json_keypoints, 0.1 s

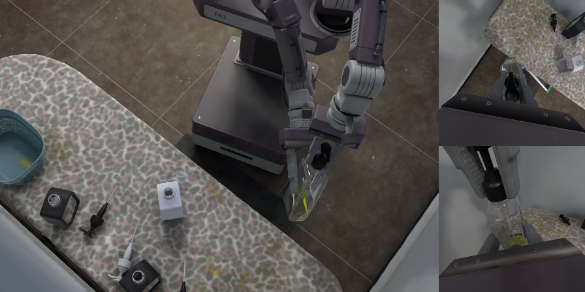R 557 267 875, 88 39 -27, 45 -88 17, 51. L 521 268 973, 31 -4 -95, 5 -100 6, 32. Camera 1037 195 2107, -38 -12 -92, -36 93 2
{"right": {"points": [451.2, 219.4, 907.3, 540.9, 297.8, 869.0, 572.6, 235.3, 881.3]}, "left": {"points": [484.6, 272.5, 1086.8, 522.6, 242.0, 974.1, 520.2, 293.4, 971.2]}}

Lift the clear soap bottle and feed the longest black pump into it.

{"right": {"points": [451.2, 219.5, 907.6, 542.1, 295.8, 869.8, 571.6, 237.5, 881.3]}, "left": {"points": [485.9, 271.4, 1080.7, 523.2, 244.5, 967.5, 521.8, 290.0, 965.4]}}
